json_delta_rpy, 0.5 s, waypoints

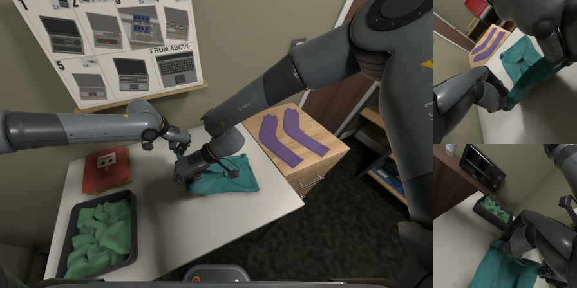R 385 102 143, -5 23 -97, -26 94 24, 0, tips 15 36 124, 24 51 125, 6 52 125, -13 48 121. L 529 144 138, 6 16 -99, -31 94 13, 0, tips 15 -37 124, 24 -50 125, 6 -50 126, -13 -47 121. Base. Head 0 49. Camera 129 0 639, 66 0 -75, 0 -100 0

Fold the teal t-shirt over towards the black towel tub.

{"right": {"position": {"x": -12.3, "y": 39.1, "z": -31.4}, "rotation": {"roll": 1.0, "pitch": 0.2, "yaw": -0.2}, "thumb": {"thumb_x": 6.3, "thumb_y": 36.6, "thumb_z": -18.5}, "index": {"index_x": -2.0, "index_y": -23.2, "index_z": -12.0}, "middle": {"middle_x": 0.0, "middle_y": -12.0, "middle_z": -6.5}, "ring": {"ring_x": 0.3, "ring_y": 0.5, "ring_z": -0.1}}, "left": {"position": {"x": -11.4, "y": 39.1, "z": -31.4}, "rotation": {"roll": -0.3, "pitch": 2.0, "yaw": 0.5}, "thumb": {"thumb_x": 7.4, "thumb_y": -38.6, "thumb_z": -19.6}, "index": {"index_x": -1.9, "index_y": 22.4, "index_z": -10.5}, "middle": {"middle_x": 0.0, "middle_y": 13.3, "middle_z": -7.2}, "ring": {"ring_x": 0.5, "ring_y": 0.0, "ring_z": 0.0}}}
